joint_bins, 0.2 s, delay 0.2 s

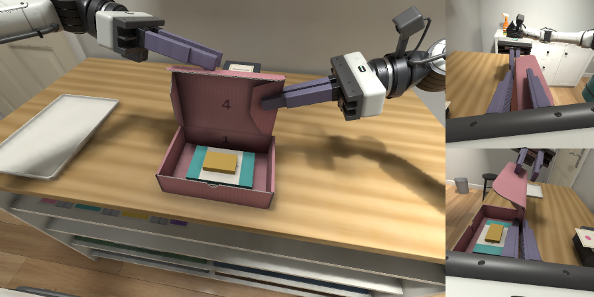R joints 74 46 -66 95 -46 55 -58, 487 -16 155, -1 94 -34, 100 2 1, 5. L joints 106 54 -105 87 -5 64 -70, 486 91 227, -8 -97 -23, -97 3 25, 29. Torso joints 215. Base. Head 10 48. Camera 147 14 382, 66 12 -74, 17 -98 0

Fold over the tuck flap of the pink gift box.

128 128 128 128 128 128 128 0 125 123 125 120 133 135 145 57 128 128 128 128 128 128
